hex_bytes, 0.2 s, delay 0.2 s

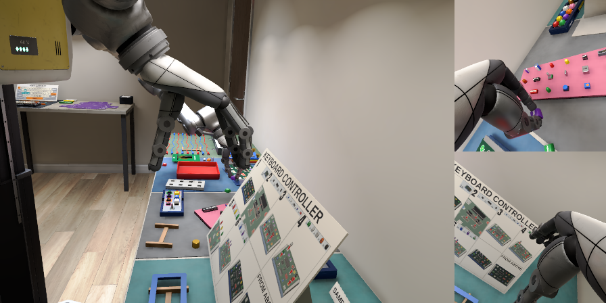R -35 137 424, 5 100 1, 98 -5 19, 104, tips 9 -10 133, 25 112 135, 7 113 135, -11 113 131. L 48 394 1046, 6 100 -1, -89 6 45, 3, tips 16 -35 134, 18 -61 136, 7 -47 73, -11 -45 65. Base. Camera 480, 2 28 96, 100 -6 0

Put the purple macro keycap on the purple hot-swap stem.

800800800800800800000800800800800800800800800800800800800A0B9497F080381EA77FFF800800800800800800800800800800800800800800800
